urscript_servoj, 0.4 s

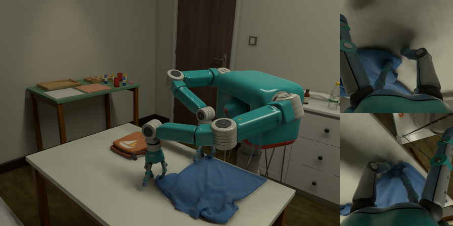R joints 96 18 -96 111 85 -62 -8, 277 33 14, -5 10 -99, -50 86 11, 23, tips 0 -18 123, 94 0 111, 0 18 123, -96 0 108. L joints 77 24 -67 55 -103 91 0, 566 145 14, -7 8 -99, 71 -69 -10, 25, tips 0 20 123, 96 0 108, 0 -19 123, -92 0 112. Torso joints 378. Base. Camera 844 1116 655, -30 -89 -33, -95 31 3
servoj([1.6687, 0.3112, -1.6684, 1.9393, 1.4762, -1.0749, -0.1349]) # right
rq_move(209) # right
set_thumb([0.000, -0.018, 0.123]) # right
set_index([0.094, 0.000, 0.111]) # right
set_middle([0.000, 0.018, 0.123]) # right
set_ring([-0.096, 0.000, 0.108]) # right
servoj([1.3374, 0.4253, -1.1706, 0.9622, -1.8001, 1.5884, -0.0017]) # left
rq_move(205) # left
set_thumb([0.000, 0.020, 0.123]) # left
set_index([0.096, 0.000, 0.108]) # left
set_middle([0.000, -0.019, 0.123]) # left
set_ring([-0.092, 0.000, 0.112]) # left
set_torso([0.378])
set_base([0.000, 0.000, 0.0000])

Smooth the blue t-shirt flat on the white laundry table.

servoj([1.6429, 0.3268, -1.6578, 1.9454, 1.4683, -1.0406, -0.1487]) # right
rq_move(240) # right
set_thumb([0.000, -0.010, 0.123]) # right
set_index([0.097, 0.000, 0.108]) # right
set_middle([0.000, 0.009, 0.123]) # right
set_ring([-0.097, 0.000, 0.108]) # right
servoj([1.3512, 0.4026, -1.1854, 0.9126, -1.7886, 1.6314, -0.0225]) # left
rq_move(236) # left
set_thumb([0.000, 0.012, 0.123]) # left
set_middle([0.000, -0.009, 0.123]) # left
set_ring([-0.096, 0.000, 0.108]) # left
set_base([0.000, 0.000, 0.0005])
